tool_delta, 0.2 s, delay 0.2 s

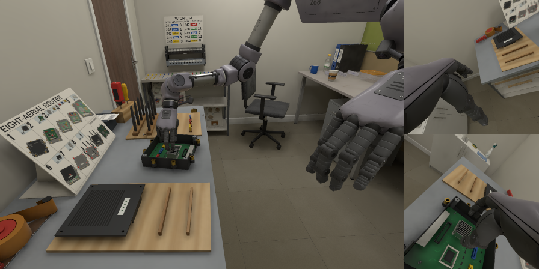R -131 427 736, -1 100 0, -11 0 -99, 56, tips 15 12 125, 24 82 125, 5 85 125, -11 40 66, -27 38 59. L 217 194 263, 0 100 0, 95 0 31, 96, tips 15 12 123, 26 -105 124, 5 -106 125, -16 -106 122, -40 -102 103. Base. Camera 1366, -2 47 88, 100 3 0

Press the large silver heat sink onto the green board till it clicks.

R493504493501501505494t500501499i500499500m500497500r500499500l500500501 L500500500t500500500i500500500m500500500l500500500 B500500500
